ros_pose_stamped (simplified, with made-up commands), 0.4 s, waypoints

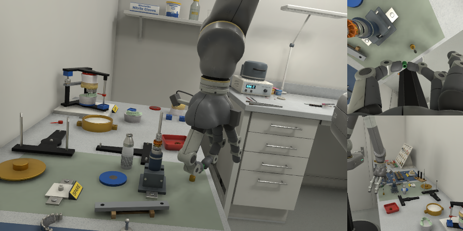R 384 -74 913, -1 -5 -100, -34 -94 5, 9, tips 0 -18 158, 30 110 168, 0 14 160, -30 110 167. Camera 293 502 1181, 28 -92 -26, -94 -32 13
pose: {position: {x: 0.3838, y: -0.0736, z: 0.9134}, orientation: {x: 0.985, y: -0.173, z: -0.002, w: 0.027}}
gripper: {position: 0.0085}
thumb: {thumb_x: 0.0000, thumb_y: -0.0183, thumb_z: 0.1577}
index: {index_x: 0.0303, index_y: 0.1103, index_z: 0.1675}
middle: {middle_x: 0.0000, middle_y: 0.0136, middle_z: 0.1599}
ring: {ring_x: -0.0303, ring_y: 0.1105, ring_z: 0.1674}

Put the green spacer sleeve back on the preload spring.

pose: {position: {x: 0.4576, y: -0.0454, z: 1.0448}, orientation: {x: 0.985, y: -0.173, z: -0.004, w: 0.026}}
gripper: {position: 0.0000}
thumb: {thumb_x: 0.0000, thumb_y: -0.0168, thumb_z: 0.1572}
index: {index_x: 0.0303, index_y: 0.1105, index_z: 0.1674}
middle: {middle_x: 0.0000, middle_y: 0.0105, middle_z: 0.1593}
ring: {ring_x: -0.0303, ring_y: 0.1106, ring_z: 0.1673}
